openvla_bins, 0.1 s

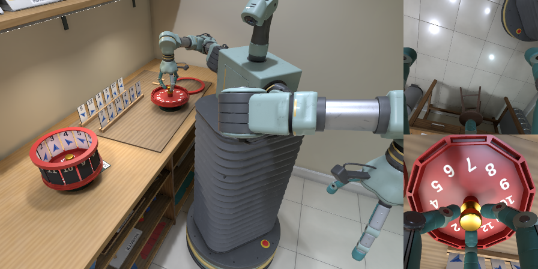R -169 -252 1367, -3 79 61, -60 47 -64, 32, tips 0 -24 146, 21 11 146, -21 13 147. L 315 162 495, -3 79 61, -43 -56 71, 142, tips 0 82 147, 71 -41 147, -71 -41 147. Base. Camera 759, 3 -79 -61

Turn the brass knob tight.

128 128 128 129 97 104 62 128 126 128 128 128 128 128 128 128 128 128 128 128 128 128 255 128 128 128 128 128 128 128 128 128 128 128 128
